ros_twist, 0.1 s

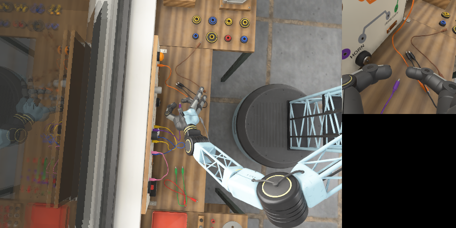R 753 -62 93, 28 -74 -61, -91 -41 9, 24, tips 0 -25 158, 30 124 157, 0 23 160, -30 125 157. Base. Camera 793 118 1467, 0 -9 -100, -100 -3 1

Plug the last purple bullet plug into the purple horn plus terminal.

twist: {linear: {x: -0.037, y: 0.025, z: -0.118}, angular: {x: 0.05, y: 0.06, z: -0.22}}
gripper: {position: 0.025}
thumb: {thumb_x: 0.000, thumb_y: 0.000, thumb_z: 0.000}
index: {index_x: 0.000, index_y: 0.000, index_z: 0.000}
middle: {middle_x: 0.000, middle_y: 0.000, middle_z: 0.000}
ring: {ring_x: 0.000, ring_y: 0.000, ring_z: 0.000}
cmd_vel: {linear: {x: 0.000, y: 0.000}, angular: {z: 0.00}}
